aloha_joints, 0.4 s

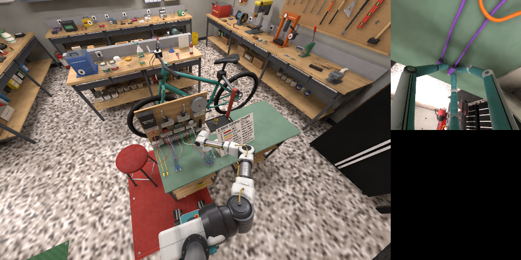R joints 62 43 -89 88 83 -98 128, 436 -309 14, -44 -16 -88, 17 -98 10, 19, tips 0 -27 199, 5 4 200, -14 2 201. Torso joints 486. Base. Camera 11 -31 1165, 57 -17 -80, -30 -95 -1
[1.087, 0.749, -1.545, 1.538, 1.445, -1.709, 2.240, 0.11, 0.000, -0.027, 0.199, 0.005, 0.004, 0.200, -0.014, 0.002, 0.201, 0.486, 0.000, 0.000, 0.000]

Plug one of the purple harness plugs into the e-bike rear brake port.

[1.085, 0.746, -1.548, 1.536, 1.443, -1.706, 2.243, 0.15, 0.000, -0.039, 0.201, 0.006, 0.003, 0.199, -0.015, 0.001, 0.202, 0.486, 0.000, 0.000, 0.000]
